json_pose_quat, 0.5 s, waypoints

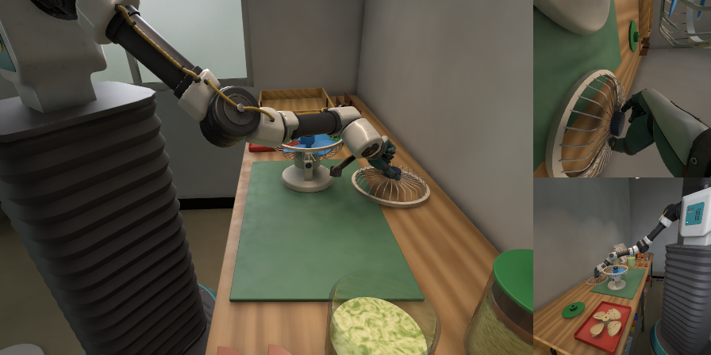R 546 -572 60, 48 -54 -69, 75 66 0, 36, tips 15 12 124, 15 82 125, 6 43 74, -10 41 66, -21 39 60. Base. Camera -258 -802 490, 66 57 -49, 63 -77 -5
{"arm": {"position": [0.546, -0.572, 0.060], "rotation": [0.357, 0.379, 0.839, -0.160], "gripper": 0.036, "thumb": [0.015, 0.012, 0.124], "index": [0.015, 0.082, 0.125], "middle": [0.006, 0.043, 0.074], "ring": [-0.010, 0.041, 0.066], "little": [-0.021, 0.039, 0.060]}, "base": [0.000, 0.000, 0.000]}

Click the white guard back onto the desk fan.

{"arm": {"position": [0.547, -0.572, 0.060], "gripper": 0.017, "thumb": [0.016, 0.028, 0.123], "index": [0.016, 0.066, 0.123], "ring": [-0.010, 0.041, 0.065], "little": [-0.021, 0.039, 0.059]}}
